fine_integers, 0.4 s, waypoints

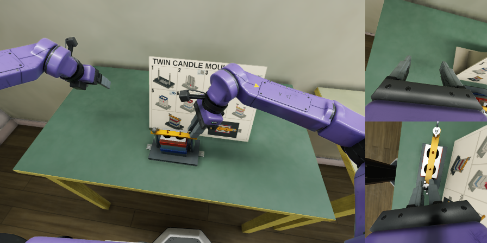R 449 -13 1006, -10 36 -93, 97 26 0, 17. L 606 350 1055, 53 -3 -85, -6 -100 0, 74. Base. Camera 124 5 1496, 59 3 -80, 6 -100 0
44889,-1340,100612,-17123,-22302,-3315,1670,60580,34956,105475,30054,-880,8574,7408,0,0,0

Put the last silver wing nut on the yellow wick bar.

44910,-1360,99780,-17631,-21953,-3406,0,60590,34957,105468,30057,-881,8574,7408,2,0,2
